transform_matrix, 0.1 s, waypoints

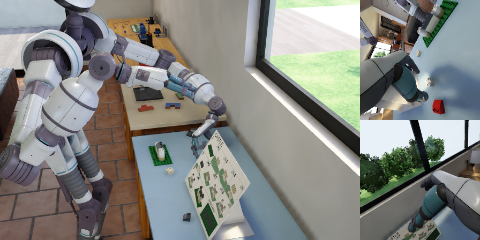R 574 -440 630, 49 63 -61, 85 -52 14, 119, tips 21 -14 152, 30 130 154, 6 130 155. L 643 66 66, 28 -47 -84, 86 50 1, 46, tips 21 -12 153, 22 -103 155, 9 -54 93. Base. Camera 771 -1630 1135, -13 88 -46, 99 15 0
right matrix: 0.224 0.845 0.485 0.574 0.580 -0.516 0.631 -0.440 0.783 0.140 -0.606 0.630; gripper: 0.119; thumb: 0.021 -0.014 0.152; index: 0.030 0.130 0.154; middle: 0.006 0.130 0.155
left matrix: -0.419 0.864 0.281 0.643 0.724 0.504 -0.470 0.066 -0.548 0.007 -0.837 0.066; gripper: 0.046; thumb: 0.021 -0.012 0.153; index: 0.022 -0.103 0.155; middle: 0.009 -0.054 0.093
base: 0.000 0.000 0.000

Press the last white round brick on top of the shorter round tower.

right matrix: 0.223 0.846 0.484 0.573 0.577 -0.514 0.634 -0.439 0.786 0.138 -0.603 0.630
left matrix: -0.298 0.935 0.191 0.644 0.793 0.354 -0.496 0.069 -0.532 0.004 -0.847 0.064; index: 0.021 -0.103 0.154; middle: 0.009 -0.055 0.092
base: -0.001 0.000 0.000
